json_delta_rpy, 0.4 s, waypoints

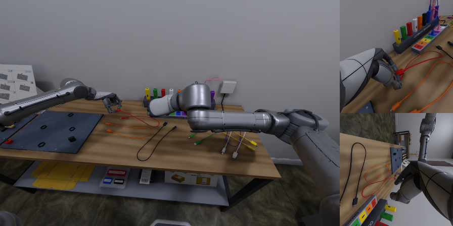R 550 96 186, 69 25 -67, -34 94 0, 15, tips 15 29 134, 17 72 135, 7 47 81, -11 43 72. L 652 352 84, -12 -29 -95, -92 39 0, 2, tips 18 -38 122, 20 -65 123, 7 -48 68, -11 -46 61. Base. Head 4 42. Camera 139 8 557, 74 5 -68, 7 -100 0

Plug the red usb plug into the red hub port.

{"right": {"position": {"x": -22.1, "y": 14.8, "z": 11.4}, "rotation": {"roll": 1.2, "pitch": -2.5, "yaw": 2.7}, "grip": 0.15, "thumb": {"thumb_x": -0.2, "thumb_y": 0.0, "thumb_z": 0.0}, "index": {"index_x": -1.0, "index_y": 0.6, "index_z": 0.6}, "middle": {"middle_x": -0.4, "middle_y": 0.0, "middle_z": 0.4}, "ring": {"ring_x": 0.3, "ring_y": 0.0, "ring_z": 0.3}}, "left": {"position": {"x": -13.6, "y": -28.9, "z": 22.6}, "rotation": {"roll": -14.4, "pitch": 6.2, "yaw": -9.9}, "grip": 0.00, "thumb": {"thumb_x": 1.3, "thumb_y": -14.5, "thumb_z": -5.2}, "index": {"index_x": 1.7, "index_y": 14.0, "index_z": -6.5}, "middle": {"middle_x": 0.0, "middle_y": -0.8, "middle_z": -0.9}, "ring": {"ring_x": 0.0, "ring_y": -0.4, "ring_z": -0.4}}, "head": {"pan": -0.1, "tilt": 0.0}}
